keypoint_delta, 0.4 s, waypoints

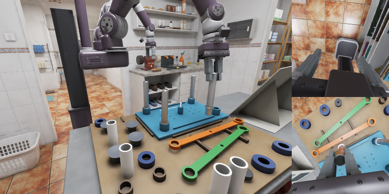R 249 101 501, 3 96 -26, -99 0 -12, 24. L 38 55 1195, 0 100 0, 43 0 -90, 94. Base. Camera 1192, -1 32 95, 100 2 0

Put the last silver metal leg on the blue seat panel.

R575500632493500510544501505 L500500500500500501500500501
